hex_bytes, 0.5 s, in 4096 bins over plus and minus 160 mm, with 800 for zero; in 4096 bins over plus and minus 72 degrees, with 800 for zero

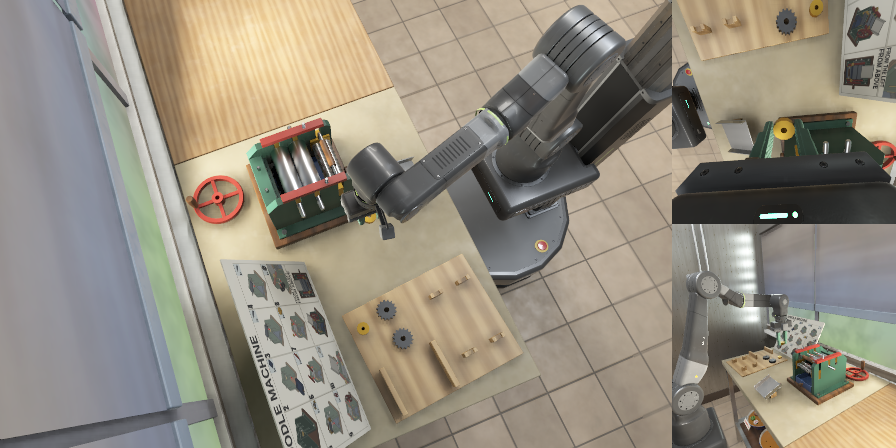R 42 940 329, 0 100 -1, -93 -1 -36, 29. Base. Camera 1144, -3 95 31, 100 3 0

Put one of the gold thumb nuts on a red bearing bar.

6129F667780D7FD68AFF8800800800
